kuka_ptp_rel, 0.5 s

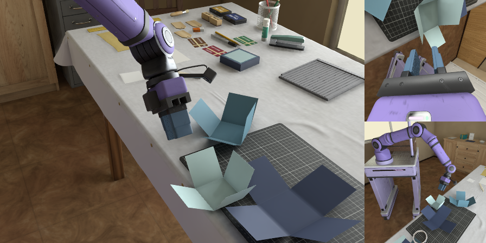R joints -70 68 -10 71 -31 59 40, 635 528 855, 44 -43 -79, 57 -55 61, 30. Camera 827 -92 1319, -24 79 -56, 96 29 0

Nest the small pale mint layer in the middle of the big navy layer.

PTP_REL {A1 2.79, A2 6.23, A3 -0.44, A4 -7.29, A5 -0.41, A6 -0.17, A7 -1.90}
GRIP(30.1)
